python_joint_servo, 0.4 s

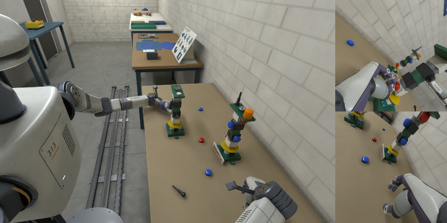R joints 74 23 -75 55 94 -57 -36, 705 -99 47, 0 0 -100, 50 86 0, 44, tips 15 17 124, 24 76 125, 6 76 126, -10 40 66, -22 39 60. L joints 11 47 1 63 139 -74 -6, 530 403 86, -1 -100 3, -100 1 0, 0, tips 16 -45 121, 23 -53 124, 6 -53 122, -10 -40 63, -21 -39 57. Torso joints 577. Base. Camera 354 -366 669, 15 80 -59, 99 -16 3
right.servo_j([1.299, 0.404, -1.315, 0.958, 1.645, -0.998, -0.627])
right.gripper.move(0.044)
right.move_thumb(0.015, 0.017, 0.124)
right.move_index(0.024, 0.076, 0.125)
right.move_middle(0.006, 0.076, 0.126)
right.move_ring(-0.010, 0.040, 0.066)
right.move_little(-0.022, 0.039, 0.060)
left.servo_j([0.200, 0.824, 0.025, 1.104, 2.423, -1.291, -0.097])
left.gripper.move(0.000)
left.move_thumb(0.016, -0.045, 0.121)
left.move_index(0.023, -0.053, 0.124)
left.move_middle(0.006, -0.053, 0.122)
left.move_ring(-0.010, -0.040, 0.063)
left.move_little(-0.021, -0.039, 0.057)
torso.move(0.577)
base.move(0.000, 0.000, 0.000)

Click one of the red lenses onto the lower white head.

right.servo_j([1.296, 0.409, -1.311, 0.960, 1.649, -0.998, -0.634])
right.move_little(-0.021, 0.039, 0.060)
left.servo_j([0.166, 0.812, 0.026, 1.189, 2.408, -1.241, -0.079])
left.move_thumb(0.016, -0.046, 0.121)
left.move_index(0.023, -0.052, 0.124)
left.move_middle(0.006, -0.053, 0.123)
left.move_little(-0.021, -0.039, 0.058)
base.move(0.000, 0.000, 0.001)
